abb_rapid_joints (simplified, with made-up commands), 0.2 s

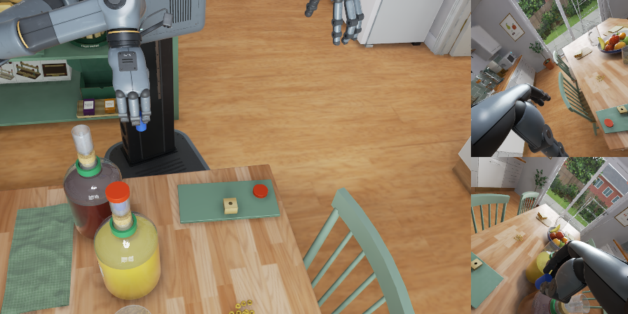R joints 55 74 -29 129 64 -102 74, 538 -229 342, -1 0 -100, 95 -30 -1, 15, tips 17 30 124, 25 62 125, 6 62 125, -13 56 121. L joints 93 76 -51 89 -95 92 -146, 565 198 473, 0 0 -100, -100 0 0, 96, tips 17 13 122, 29 -106 123, 6 -107 125, -18 -107 121. Torso joints 588. Camera 1181 -431 939, -55 39 -73, 49 87 9
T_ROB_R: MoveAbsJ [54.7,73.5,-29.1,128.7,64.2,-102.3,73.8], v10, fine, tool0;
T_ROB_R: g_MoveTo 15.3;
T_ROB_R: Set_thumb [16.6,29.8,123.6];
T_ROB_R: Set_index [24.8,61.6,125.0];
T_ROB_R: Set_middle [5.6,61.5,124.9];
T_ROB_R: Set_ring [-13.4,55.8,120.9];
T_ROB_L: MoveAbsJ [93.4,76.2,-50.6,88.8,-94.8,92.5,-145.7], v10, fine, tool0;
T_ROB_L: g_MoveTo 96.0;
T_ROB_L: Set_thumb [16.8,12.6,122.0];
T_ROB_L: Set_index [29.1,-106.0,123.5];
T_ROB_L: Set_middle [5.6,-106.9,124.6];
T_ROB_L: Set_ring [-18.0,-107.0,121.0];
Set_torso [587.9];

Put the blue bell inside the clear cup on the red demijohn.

T_ROB_R: MoveAbsJ [50.4,80.8,-21.0,127.4,70.2,-99.8,67.1], v300, fine, tool0;
T_ROB_R: g_MoveTo 0.5;
T_ROB_R: Set_thumb [17.5,35.3,122.1];
T_ROB_R: Set_index [24.8,58.2,124.1];
T_ROB_R: Set_middle [5.6,60.4,124.0];
T_ROB_R: Set_ring [-13.4,55.7,120.9];
T_ROB_L: MoveAbsJ [93.4,76.2,-50.6,89.0,-94.9,92.5,-145.6], v10, fine, tool0;
